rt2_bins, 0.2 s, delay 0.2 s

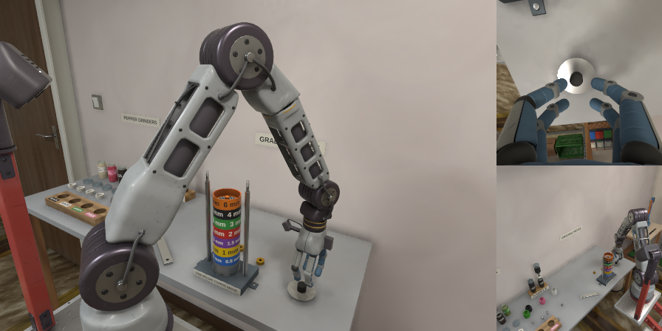R 657 -252 68, 0 1 -100, 99 -11 0, 35, tips 19 -25 146, 18 26 147, -18 25 147, -18 -25 147. Base. Camera 6 -414 599, 83 46 -32, 49 -87 3

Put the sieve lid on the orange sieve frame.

0 128 128 127 128 128 128 186 128 128 128 128 128 128 128 128 128 128 128 128 128 128 128
